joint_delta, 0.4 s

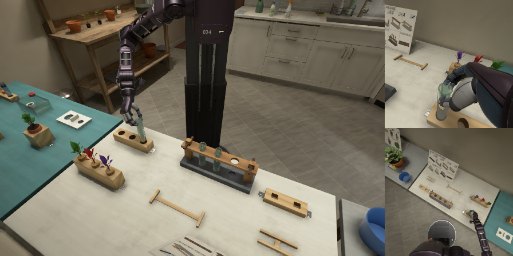R joints -42 50 14 111 44 -24 52, 340 -354 173, 27 46 -85, 87 -50 0, 24, tips 13 22 104, 20 58 105, 5 58 105, -8 34 49, -18 33 44. Torso joints 867. Base. Camera 1035 -156 724, -75 5 -66, 7 100 0

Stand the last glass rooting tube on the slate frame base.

R483506524522505487508485t501512497i499495499m500495499r500501499l500500500 B500500500
